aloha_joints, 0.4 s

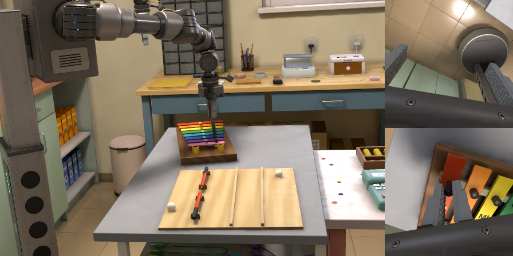R joints 83 -7 -115 46 -68 12 -40, 610 -42 881, 0 0 -100, 11 -99 0, 12. L joints 129 38 -124 110 -72 25 136, 498 308 1155, 0 0 -100, -34 -94 0, 110. Torso joints 816. Base. Camera -386 -1871 1413, 43 86 -27, 89 -46 -7
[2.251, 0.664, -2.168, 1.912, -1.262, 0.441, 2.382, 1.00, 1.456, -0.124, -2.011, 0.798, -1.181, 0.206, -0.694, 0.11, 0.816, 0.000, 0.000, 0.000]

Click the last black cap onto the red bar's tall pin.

[2.251, 0.665, -2.168, 1.912, -1.262, 0.441, 2.382, 1.00, 1.427, -0.138, -2.030, 0.757, -1.160, 0.209, -0.710, 0.00, 0.816, 0.000, 0.000, 0.000]
